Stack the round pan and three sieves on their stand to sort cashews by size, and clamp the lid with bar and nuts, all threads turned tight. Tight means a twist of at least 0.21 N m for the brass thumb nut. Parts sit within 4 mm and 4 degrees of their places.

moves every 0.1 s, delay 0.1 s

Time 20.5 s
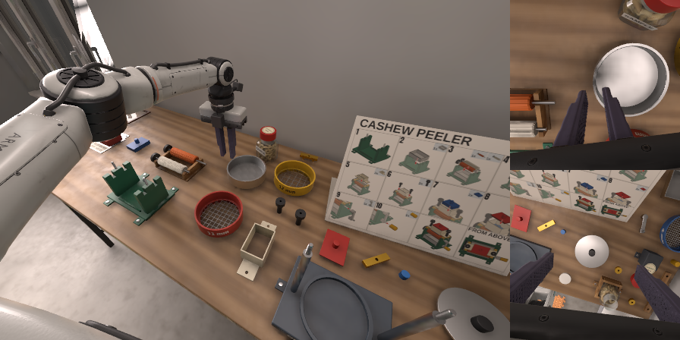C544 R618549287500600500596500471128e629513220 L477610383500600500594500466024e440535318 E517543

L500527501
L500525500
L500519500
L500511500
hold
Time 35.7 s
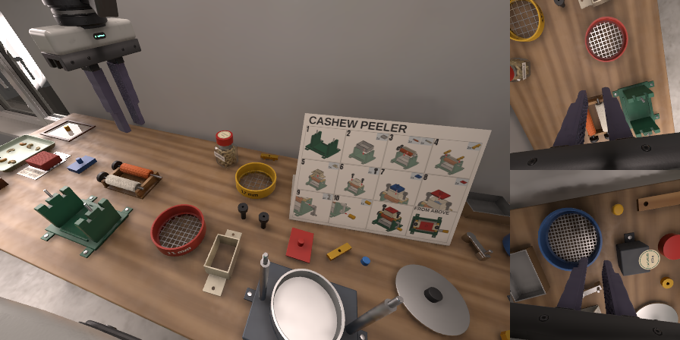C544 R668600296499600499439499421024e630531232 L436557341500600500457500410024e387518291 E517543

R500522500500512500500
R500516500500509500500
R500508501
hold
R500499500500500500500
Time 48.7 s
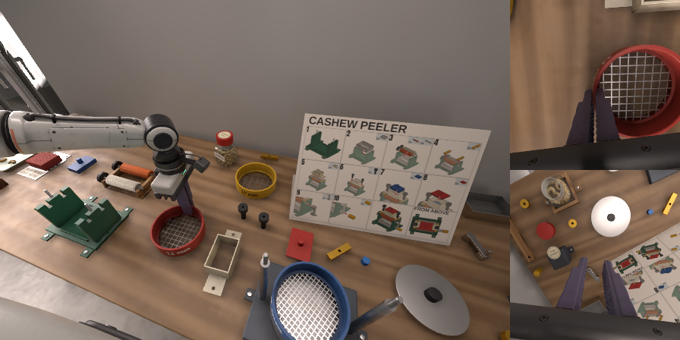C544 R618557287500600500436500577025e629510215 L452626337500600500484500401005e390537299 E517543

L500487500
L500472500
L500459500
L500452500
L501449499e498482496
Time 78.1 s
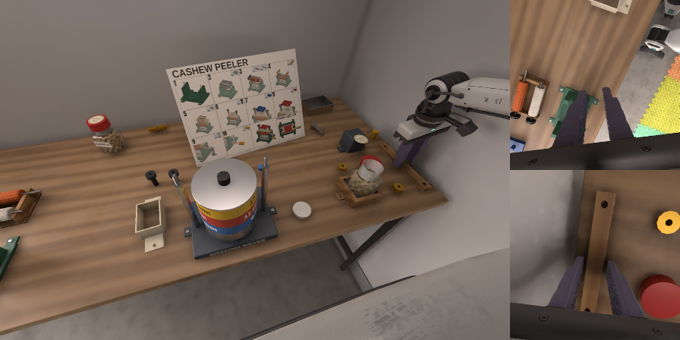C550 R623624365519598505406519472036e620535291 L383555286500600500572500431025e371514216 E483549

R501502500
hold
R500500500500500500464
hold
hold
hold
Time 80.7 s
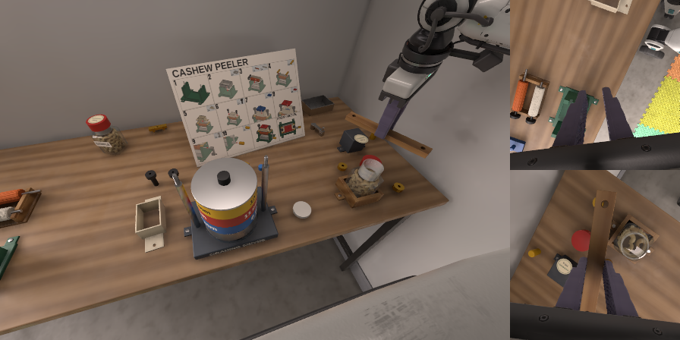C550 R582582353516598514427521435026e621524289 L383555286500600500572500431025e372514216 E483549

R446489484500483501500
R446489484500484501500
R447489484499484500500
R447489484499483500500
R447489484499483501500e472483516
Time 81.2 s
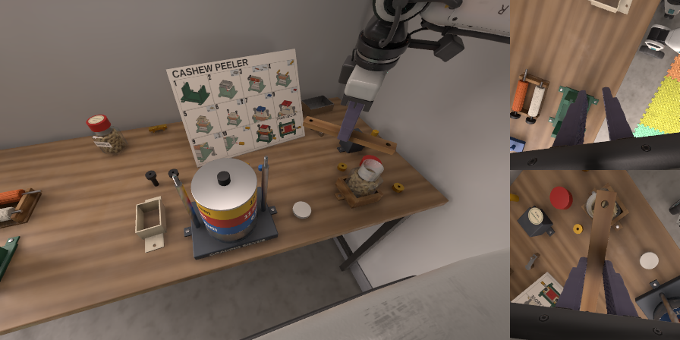C550 R553576344511598518451521415026e610516298 L383555286500600500572500431025e371514216 E483549

R447489484500484501500e470482515
R447488484500484501500e467484515
R447489484500483501500e465485514
R447489484500483501500
R447489484500484501500
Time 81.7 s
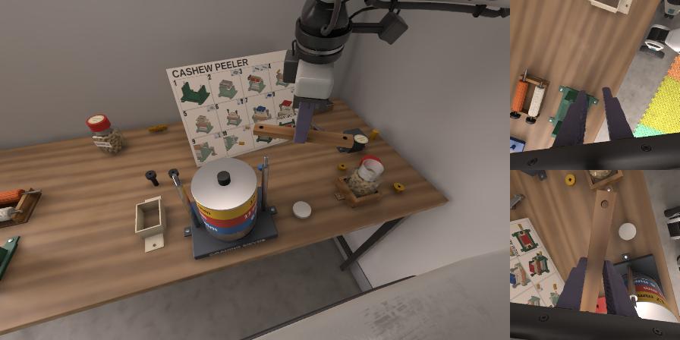C550 R524570335505598519480520404026e592507306 L383555286500600500572500431025e372514216 E483549

R447490484500484500500
R447490484500483500500
R447490484500484501500e458491503
R450490484500485501500e460492501
R459491487500487501500e466495500
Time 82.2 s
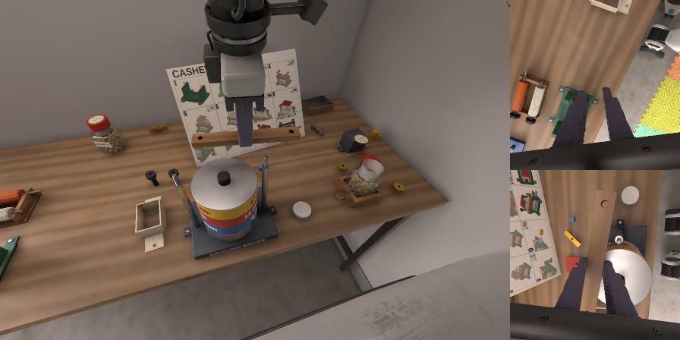C550 R492564325498598520513520403026e569501311 L383555286500600500572500431025e372514216 E483549

R469494491500490501500e475497499
R484497495500495501500
R495499498
hold
hold
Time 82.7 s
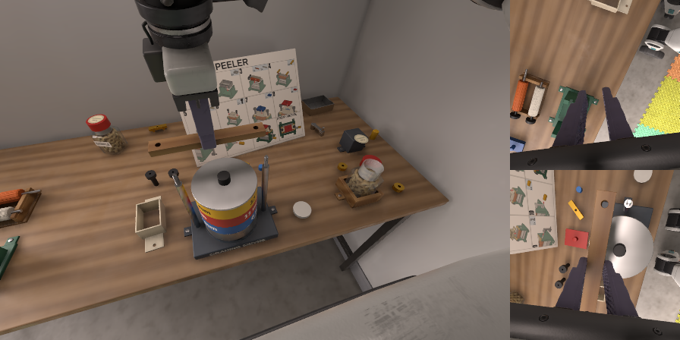C550 R478561320495598519527520406026e557499310 L383555286500600500572500431025e372514216 E483549

hold
hold
R507505492
R513511483
R513515483500499500500
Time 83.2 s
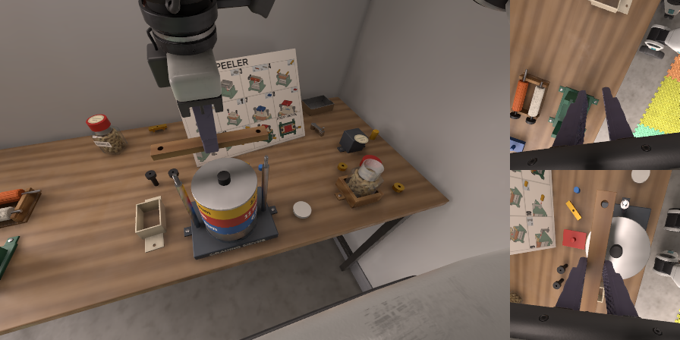C550 R481563318494598519527520406026e558499310 L383555286500600500572500431025e372514216 E483549

R509516488
R505514494
R501511498
R500509500
R500508500
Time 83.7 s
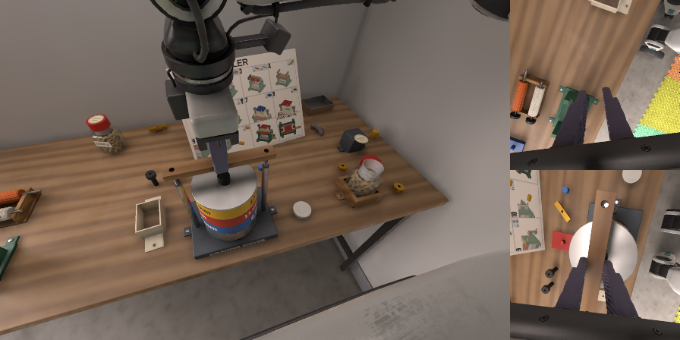C550 R484570313494598519528520406026e562502312 L383555286500600500572500431025e372514216 E483549

R500505501
hold
hold
R500505500
R500510500
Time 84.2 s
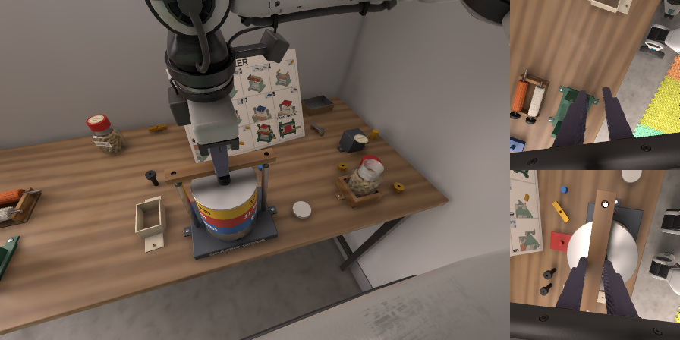C550 R484572313495598519528520406026e562503312 L383555286500600500572500431025e372514216 E483549

R500512500
R500511500
R500507500
hold
hold
R500502501500500500514
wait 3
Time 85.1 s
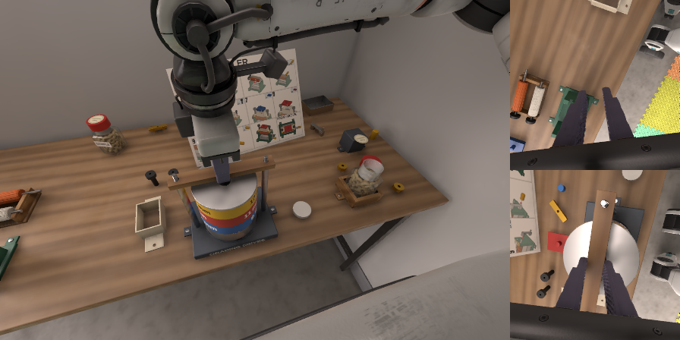C550 R484576313494598519527520406026e561505313 L383555286500600500572500431025e372514216 E483549

hold
R500501500
R502494500500499500500
R505482503500498499500
R516477509500495499500
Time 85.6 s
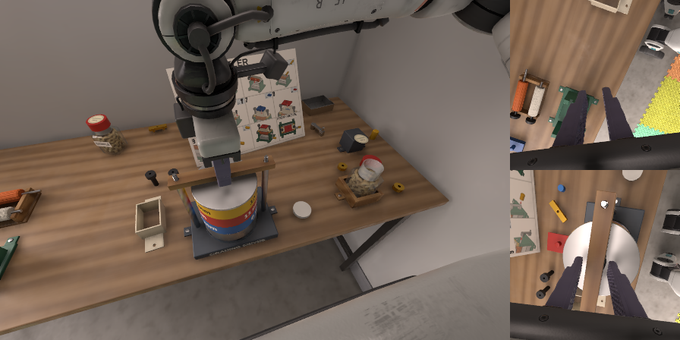C550 R484576313494598519528520406040e562505313 L383555286500600500572500431025e372514216 E483549

R531482517501489498500
R543490523499484496500e543504495
R547495525495483495500
R548500524493483495500
R547505523492483495500
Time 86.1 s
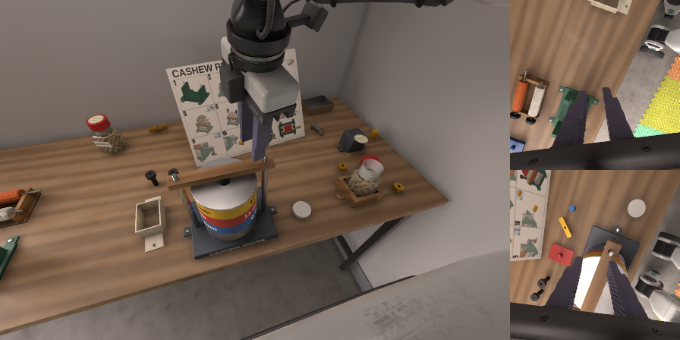C550 R499568322495598517546517413040e579506311 L383555286500600500572500431025e371514216 E483549

R547509523492483496500
R546514523492483496500
R545517523494483497500
R544518524497483498500e523513491
R544518525500483499500
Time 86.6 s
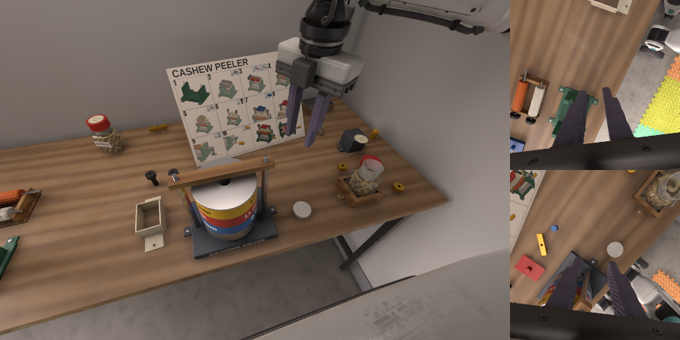C550 R524573335499600501572501430040e596517308 L383555286500600500572500431025e371514216 E483549

R544517525501483500500
R544518525501483500500
R544518525501484499500
R544517525500484499500
R544517524500483499500
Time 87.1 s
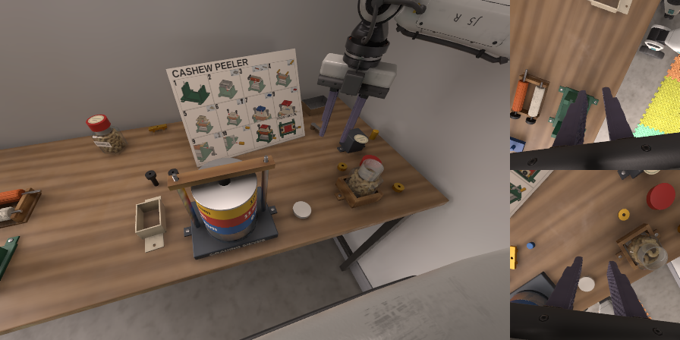C550 R551584350499600500591500459040e608524302 L383555286500600500572500431025e371514216 E483549

R541521523501483500500e510506492
R536526521501482500500
R526534515501482499500
R513544507500483499500
R504544502500485500500
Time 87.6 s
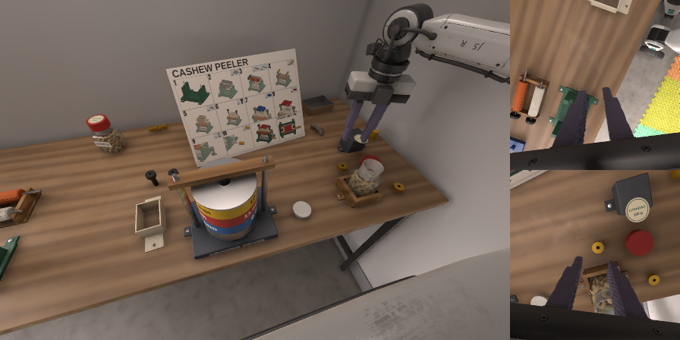C550 R570595361499600500599500487040e613529299 L383555286500600500572500431025e371514216 E483549

R501536500501488500500
R500523500501492500500
R499510500
hold
R500499500
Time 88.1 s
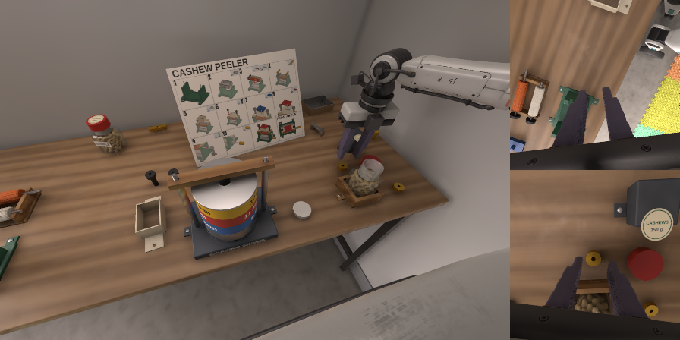C550 R572614362500600500600500509040e612534300 L383555286500600500572500431025e372514216 E483549

hold
hold
R499508499
R498517499
R498523499
R499523500
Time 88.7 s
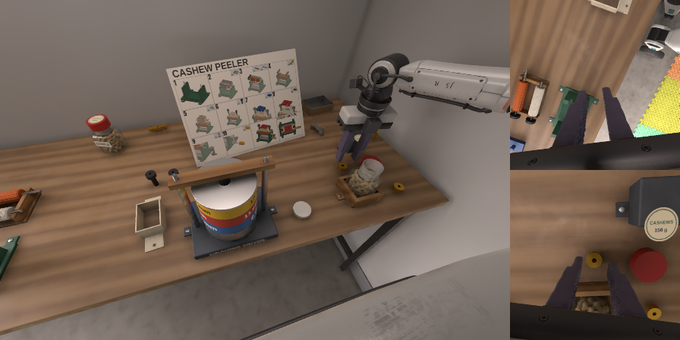C550 R572617362500600500600500509040e612536300 L383555286500600500572500431025e372514216 E483549

R500521500
R500517500
R500510500
R500503500
hold
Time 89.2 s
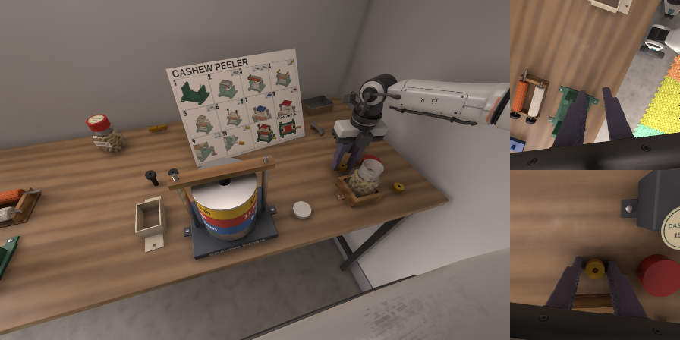C550 R571627362500600500600500509040e611539301 L383555286500600500572500431025e372514216 E483549

R500500500500500500460
hold
hold
hold
hold
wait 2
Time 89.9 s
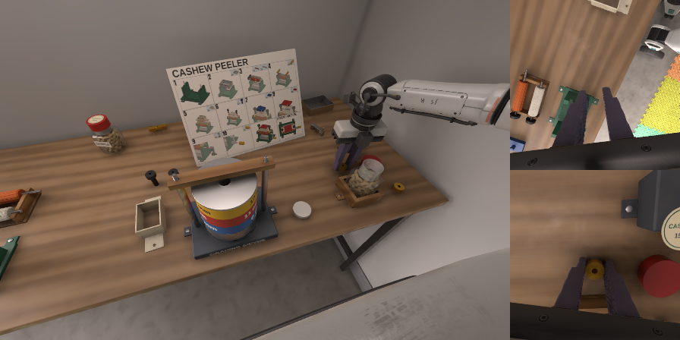C550 R571627362500600500600500509028e611539301 L383555286500600500572500431025e372514216 E483549

hold
R500485499
R500469500500498500500
R500456500500494500500e504484496
R500448500500491500500e502482498
R499445499500489500500e502482497
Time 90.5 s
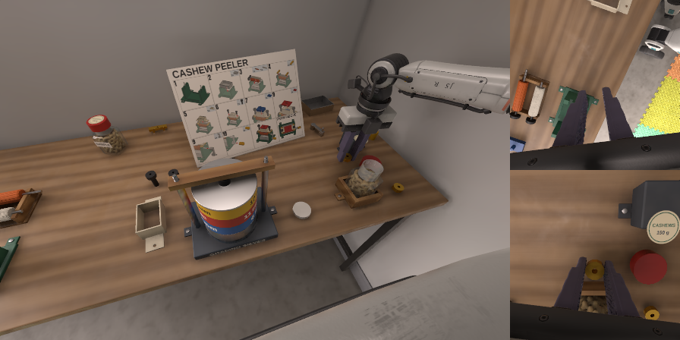C550 R571613361500600500599500515028e612536299 L383555286500600500572500431025e371514216 E483549

R495447496499488500500
R481453491500487499500
R467463485500487499500
R459473481499487500500
R454479478499488500500
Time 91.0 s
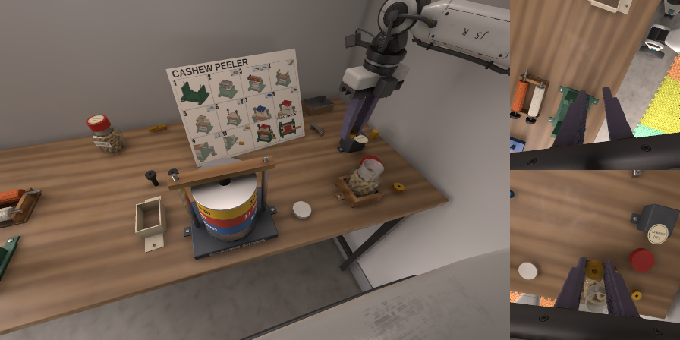C550 R564589358500600501594499535028e611527300 L383555286500600500572500431025e371514216 E483549

R453481477500489500500
R452481477500489501500e481487512
R452481477499489501500e477485513
R453481478499489500500e473486514
R453482478500488500500e472487513
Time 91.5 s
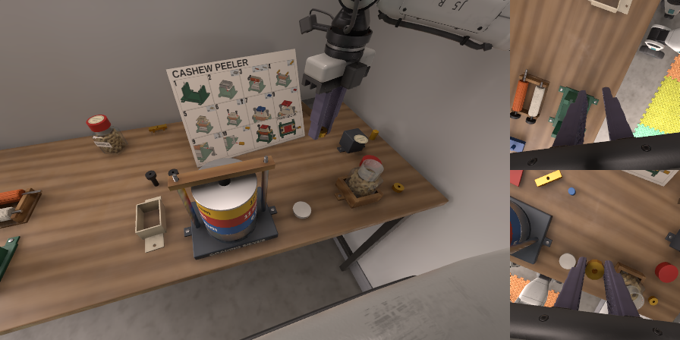C550 R538578345500600500584500555028e602521306 L383555286500600500572500431025e371514216 E483549

R452482478500488501500e470486512
R452482477499489501500
R452484477500489501500
R452488477500488500500
R451490476500488500500
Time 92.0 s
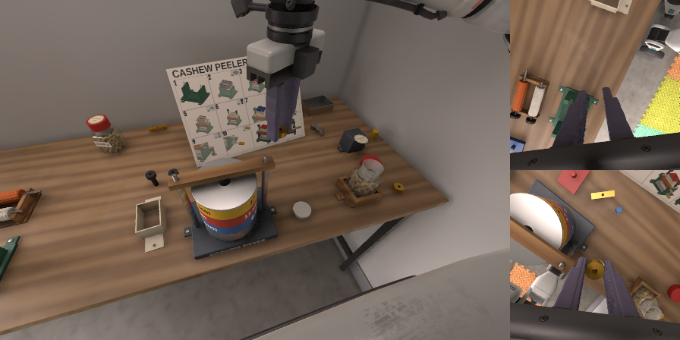C550 R512568333500600500570500572028e584513313 L383555286500600500572500431025e372514216 E483549

R450491476500488501500e458488504
R450492476500488501500
R451492476500488501500
R450492477500488501500
R451492477500488500500
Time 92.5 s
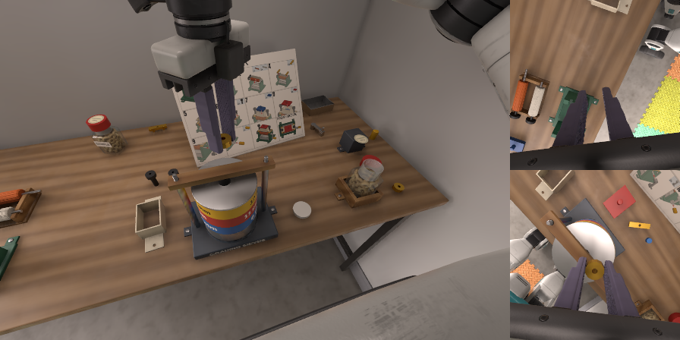C550 R483563318500600500550500587028e559508314 L383555286500600500572500431025e372514216 E483549

R453493477500489500500
R461494481500491501500
R471495487500493501500e474495490
R485497494
R496499498
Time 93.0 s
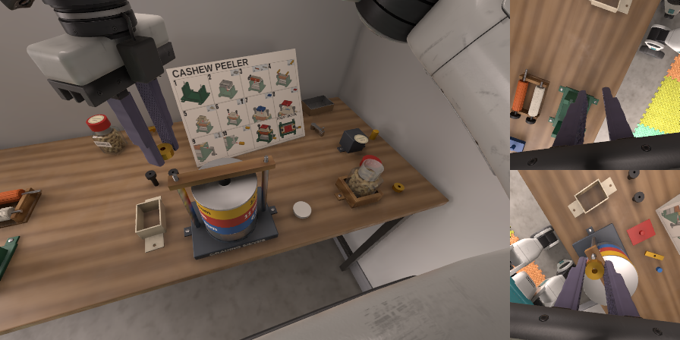C550 R462560308501600500534500594028e536506310 L383555286500600500572500431025e372514216 E483549

hold
hold
hold
hold
R502510500
R503520500
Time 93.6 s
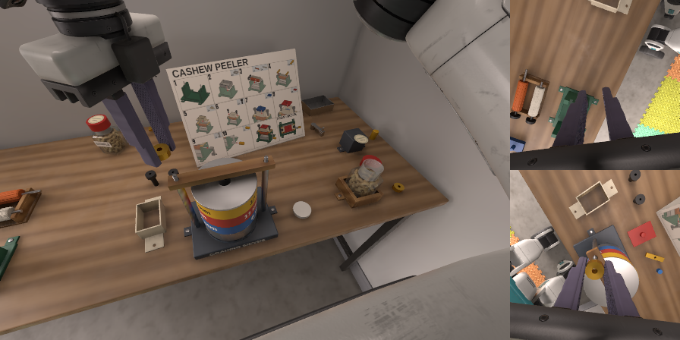C550 R462560308500600500534500594028e536505309 L383555286500600500572500431025e372514216 E483549

R502522501
R501519500
R501514500
R501509500
R500507500
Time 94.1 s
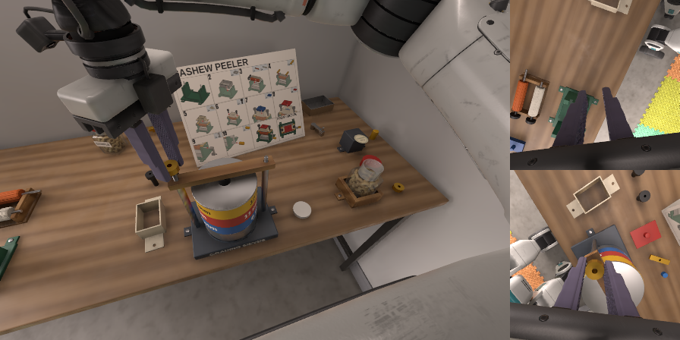C550 R463570308500600500534500594028e537510312 L383555286500600500572500431025e372514216 E483549

R500507500
R500508500
R500507500
R500504501
hold
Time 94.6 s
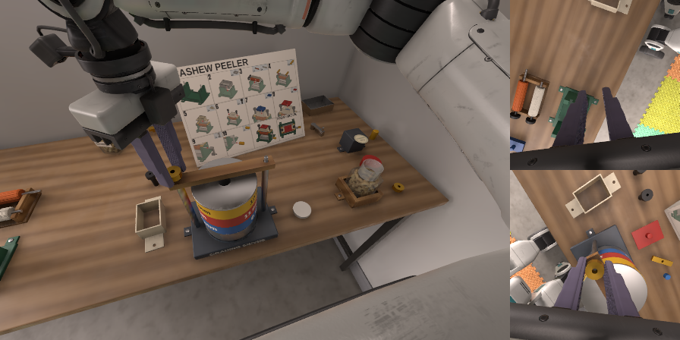C550 R463573307500600500534500594028e537512312 L383555286500600500572500431025e371514216 E483549

hold
R500504501500521500500
R500504501500543500500
R500503501500552500500e500489496
R500503500500553500500
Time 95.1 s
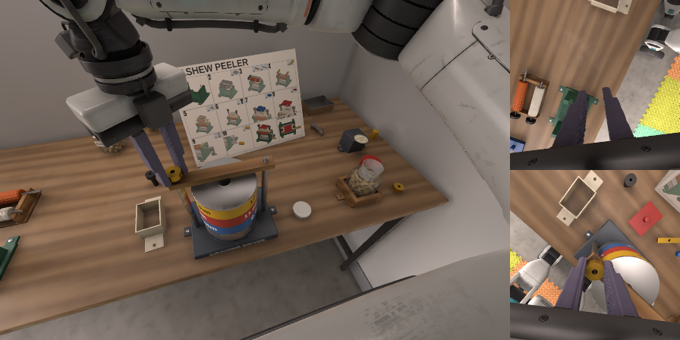C550 R463573308500600500569500573026e538511312 L383555286500600500572500431025e371514216 E483549

R499502500500553500500
R499502499500553500500
R498502499500553500500
R498502499500553500500
R497502499500552500500e498488493
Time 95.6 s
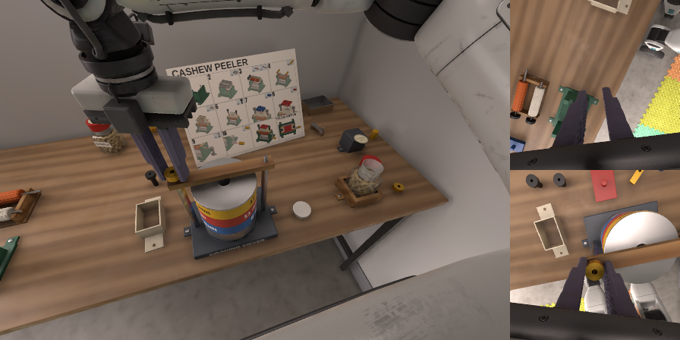C550 R463573308500600500600500492026e538505310 L383555286500600500572500431025e371514216 E483549

R497502499500552500500
R496502499500553500500
R496502500500553500500
R495502500500553501500e497487492
R495502500501553501500e497486491
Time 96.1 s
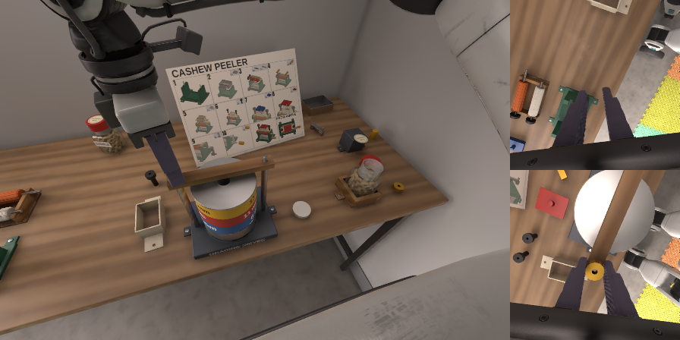C550 R464573308501600500549499413026e537499307 L383554286500600500572500431025e371514216 E483549

R495502501501553501500e496487490
R495502501501553501500e496487490
R495502502501553501500e495487489
R495502502501553501500e494487488
R495502503501553500500e493488487
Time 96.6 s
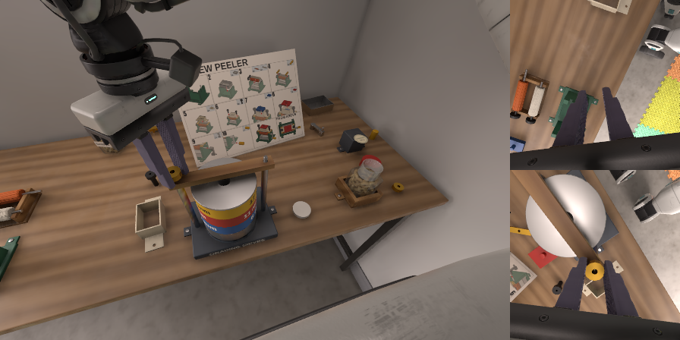C550 R464573307501600499446500416026e536492302 L383555286500600500572500431025e371514216 E483549

R495502503501553500500
R496502504501553500500
R496502504502553500500
R497502504502553500500
R497502504502553500500
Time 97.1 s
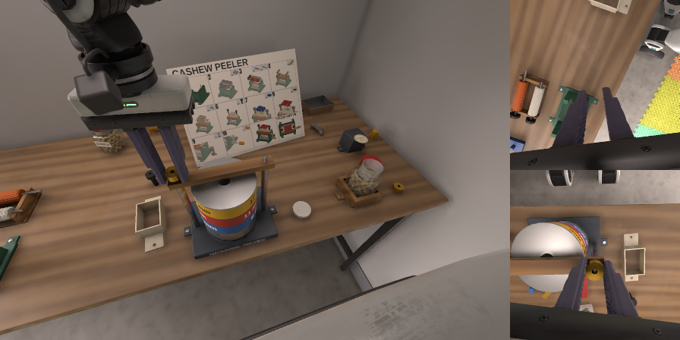C550 R463573307500600499401500488026e534486295 L383555286500600500572500431025e371514217 E483549

R497502504501553500500
R498502504501553500500e494494491
R499502504501553499500e496498496
R499502504501549499510e495497493
R499502503501531499500
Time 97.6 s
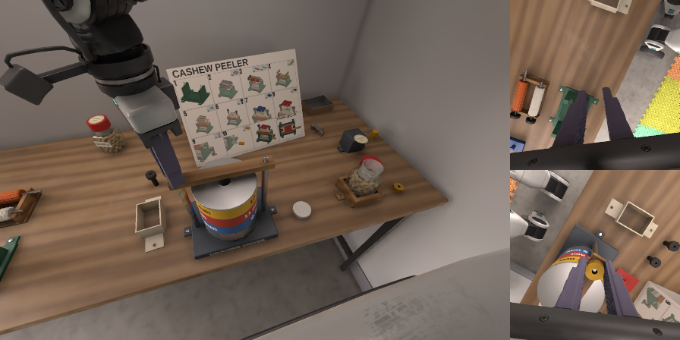C550 R463574307500600499443501582026e531481289 L383555286500600500572500431025e371514216 E483549

R500502503501512499500
hold
R500500501500496500500
R500499499500477500500
R500499500500456500500
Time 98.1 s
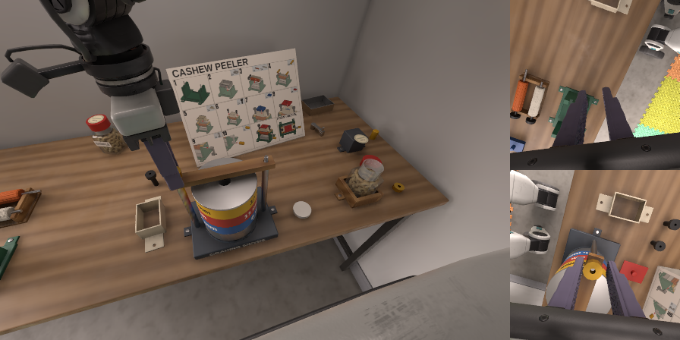C550 R463574308500600500453500588036e530481288 L383555286500600500572500431025e372514216 E483549

R500500500500446500500
R500500500500445501500
R500500500500445500500
R500500500500445500500
R500501500500445500500
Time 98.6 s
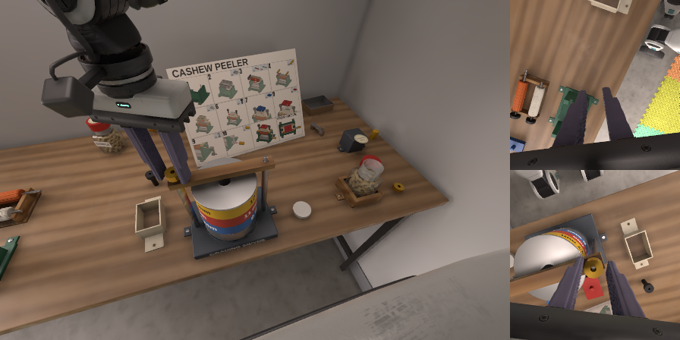C550 R463574308500600500400500508036e534487296 L383555286500600500572500431025e371514216 E483549

R500501500500444500500e504512512
R500500500500444500500
R500500500500445500500
R500500500499445500500
R500500500499445500500
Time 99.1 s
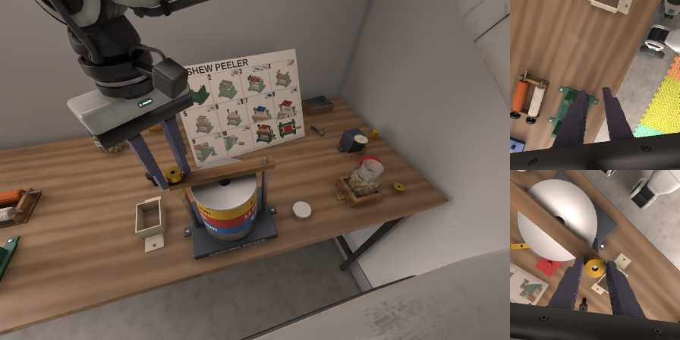C550 R463574308500600500443500418036e537494303 L383555286500600500572500431025e372514216 E483549

R500500500500445500500e502511507
R500500500500445500500
R500500500500445500500
R500501500500444500500
R500501500500444500500e501510505
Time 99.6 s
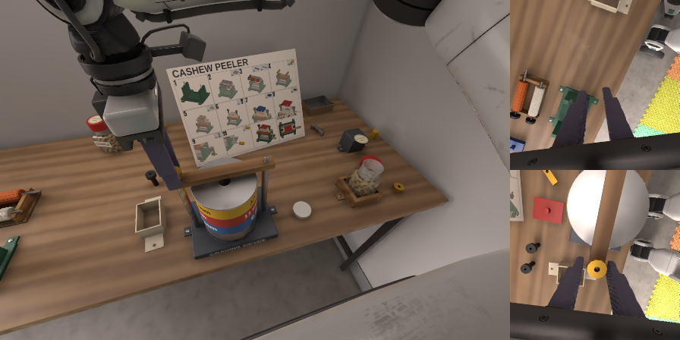C550 R463574308500600500533500406036e538502308 L383555286500600500572500431025e372514216 E483549

R500500500499445500500
R500500500499445500500
R500500500500445500500
R500500500500444500500
R500500499500444500500e499508503
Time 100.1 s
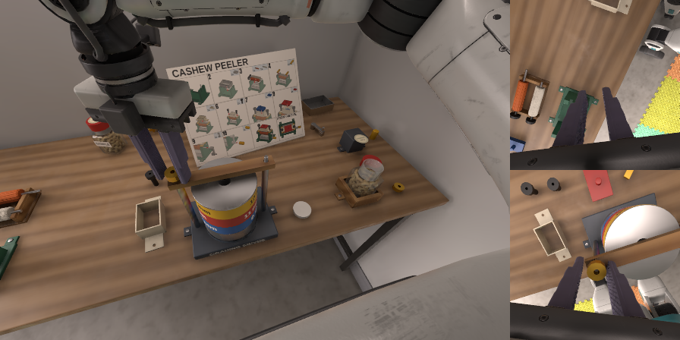C550 R463574308500600500598500481036e538508311 L383555286500600500572500431025e372514216 E483549

R500500500500445500500
R500500500500445500500
R500501500500445500500
R500500500500448500500
R500500500500467500500
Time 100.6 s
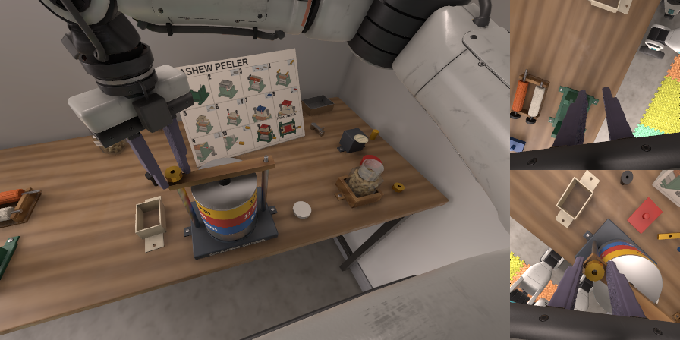C550 R463574308500600500558500581036e538513313 L383555286500600500572500431025e372514216 E483549

hold
hold
R500500500500500500464
hold
hold
hold
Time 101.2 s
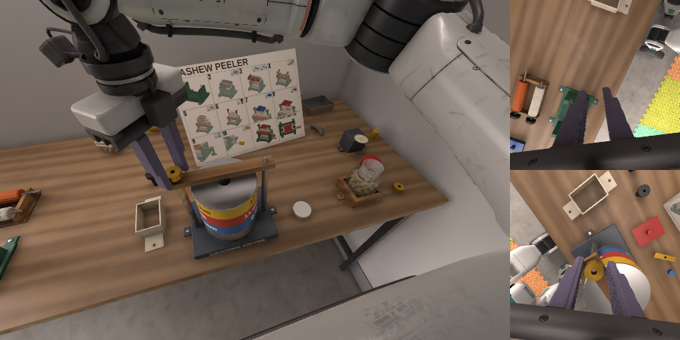C550 R463574308500600500541500591036e537515313 L383555286500600500572500431025e372514216 E483549

hold
hold
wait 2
R500500501500523500500e500493498
R500500501500547500500
R500500500500555500500
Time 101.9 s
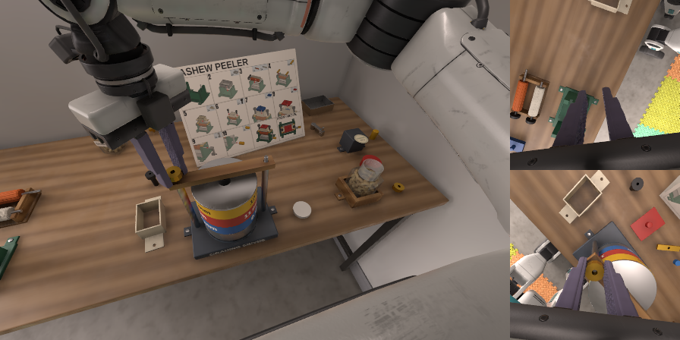C550 R463574308500600500561500579026e537514313 L383555286500600500572500431025e372514216 E483549

R500500500500555499500
R499500499500555499500
R499500499500556500500e500489496
R498500499501556500500
R498499499501555500500
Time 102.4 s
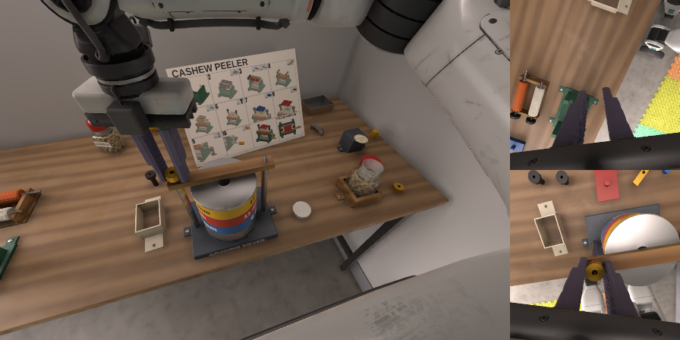C550 R463574308500600500600500497026e538509311 L383555286500600500572500431025e371514216 E483549

R497499499500555500500
R496499499500556500500e498487493
R496499499500556500500e498485492
R495499500501555501500
R495499500501555501500
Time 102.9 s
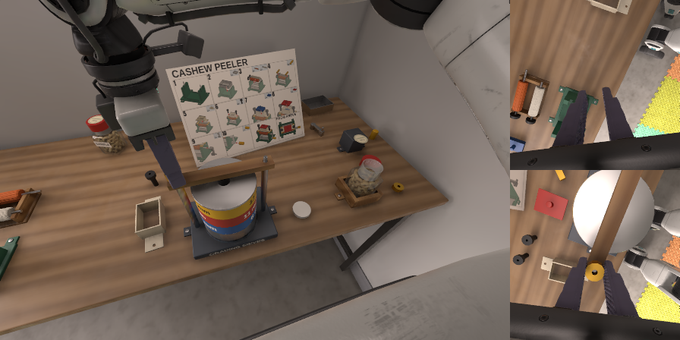C550 R464574308501600500538499408026e538503309 L383555286500600500572500431025e371514216 E483549

R495499501501556501500
R494499501501556501500
R494499502501556501500e497485489
R495499503501556501500e496484488
R495499503502555501500
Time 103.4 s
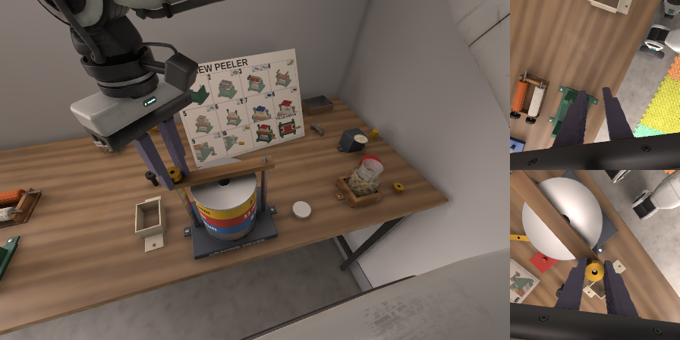C550 R464574307501600499439500421026e537496305 L383555286500600500572500431025e371514216 E483549

R495499504502555501500
R496499504502556500500
R496499504502556500500
R497499505502556500500
R497499505502556500500e491484482
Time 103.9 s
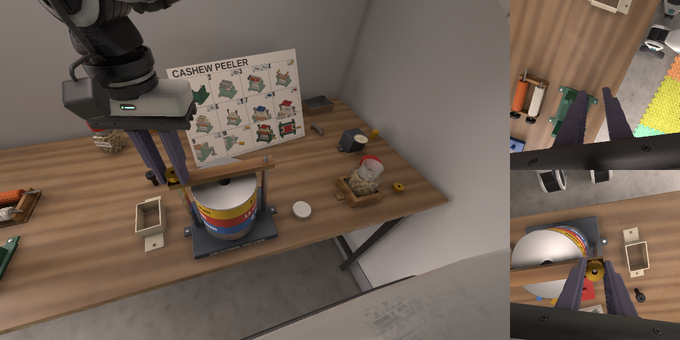C550 R463574307500600499401500513026e535489299 L383555286500600500572500431025e371514216 E483549

R498499504502555499500e490484480
R499499504501555499500e490486480
R499499504501552499510e491489482
R499499504501533499500e493493488
R500499503e497497495
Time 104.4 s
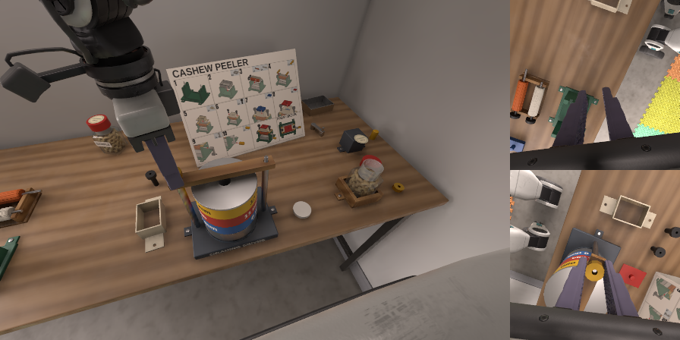C550 R463574307500600499455501589026e531482289 L383555286500600500572500431025e372514216 E483549

hold
R500500500500496500500
R500500499500477500500
R500500500500456500500
R500500501500446500500
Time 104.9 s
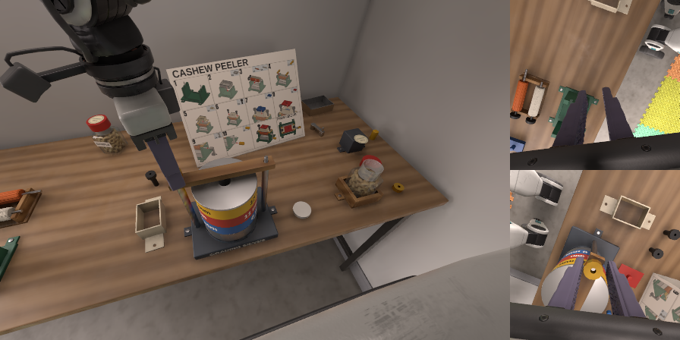C550 R463574308500600500439500579036e531482290 L383555286500600500572500431025e372514216 E483549

R500500500500444500500
R500500500500445500500
R500500500500445500500
R500500500500445500500
R500501500500445500500
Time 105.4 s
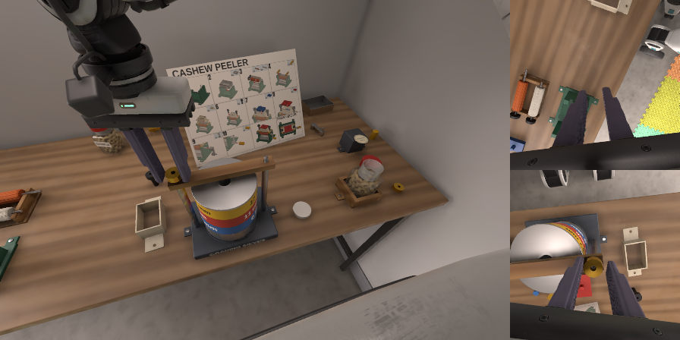C550 R463574308500600500401500487036e535489299 L383555286500600500572500431025e372514216 E483549

R500500500500445500500e504512510
R500500500500444500500
R500500500500444500500
R500501500499445500500
R500500500499445500500e501511507
